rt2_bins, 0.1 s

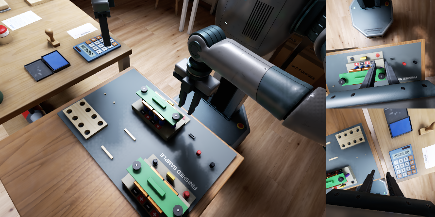R 524 -318 196, 0 0 -100, -42 -91 0, 42. L 472 66 123, 0 -1 -100, -4 100 -1, 32. Camera 825 264 662, -44 -37 -82, -73 68 8

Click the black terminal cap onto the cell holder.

0 128 128 128 128 128 128 171 132 146 126 128 128 128 192
